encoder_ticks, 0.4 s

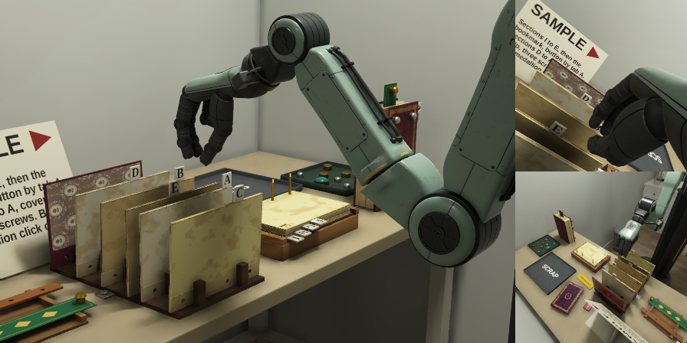R joints -43 12 126 -2 -86 2, 481 386 214, 19 16 -97, 74 62 25, 9, tips 20 42 148, 31 70 150, 8 71 150, -14 48 79. Torso joints 653. Base. Camera -849 543 535, 95 -18 -26, -18 -98 1
1561,2184,3481,2023,1065,2069,9,20,42,148,31,70,150,8,71,150,-14,48,79,653,0,0,2048

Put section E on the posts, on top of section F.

1488,2232,3415,1977,1006,2117,10,19,42,148,31,69,150,9,71,150,-14,48,79,653,0,0,2048
